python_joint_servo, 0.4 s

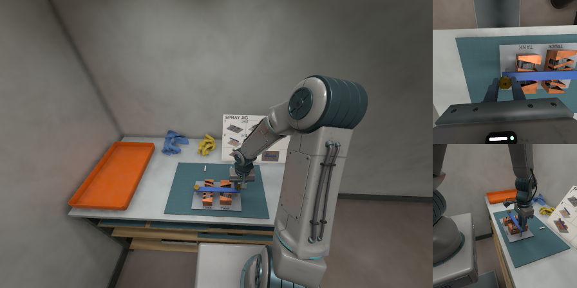R joints 13 28 25 132 -28 25 -148, 425 53 920, 0 0 -100, -5 100 0, 26. Torso joints 578. Base. Camera 6 153 1594, 73 2 -69, 3 -100 0
arm.servo_j([0.229, 0.494, 0.429, 2.295, -0.489, 0.437, -2.584])
arm.gripper.move(0.026)
torso.move(0.578)
base.move(0.000, 0.000, 0.000)

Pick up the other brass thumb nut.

arm.servo_j([0.231, 0.531, 0.449, 2.280, -0.540, 0.431, -2.656])
arm.gripper.move(0.015)
